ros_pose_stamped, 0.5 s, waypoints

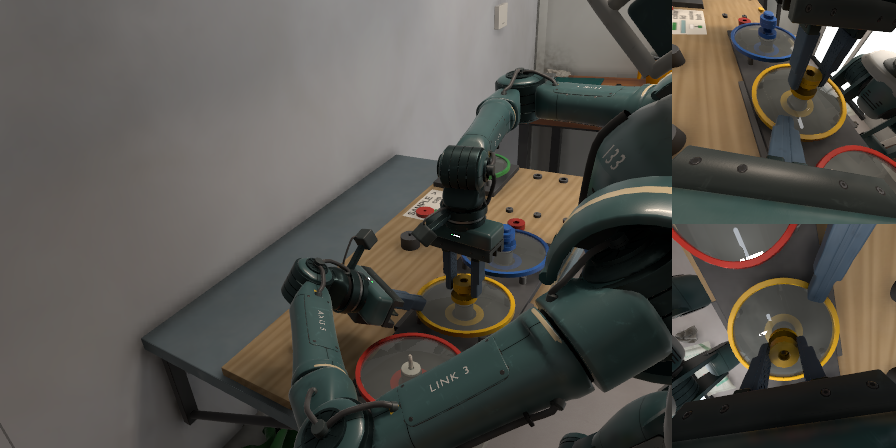R 327 -5 942, 1 0 -100, 100 -8 1, 34. L 385 49 922, -42 -74 -52, -87 50 -1, 0. Base. Camera 17 674 1478, 56 -68 -48, -81 -58 -12
right_pose: {position: {x: 0.3267, y: -0.0051, z: 0.9415}, orientation: {x: 0.735, y: 0.678, z: 0.001, w: 0.004}}
right_gripper: {position: 0.0341}
left_pose: {position: {x: 0.3854, y: 0.0490, z: 0.9219}, orientation: {x: 0.434, y: -0.756, z: 0.248, w: 0.422}}
left_gripper: {position: 0.0000}
base: {forward: 0.0000, left: 0.0000, turn_left: 0.000}

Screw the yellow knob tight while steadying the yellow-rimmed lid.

right_pose: {position: {x: 0.3279, y: -0.0048, z: 0.9407}, orientation: {x: 0.884, y: 0.468, z: 0.000, w: 0.005}}
right_gripper: {position: 0.0000}
left_pose: {position: {x: 0.3842, y: 0.0504, z: 0.9082}, orientation: {x: 0.440, y: -0.760, z: 0.236, w: 0.415}}
base: {forward: -0.0005, left: -0.0003, turn_left: 0.000}
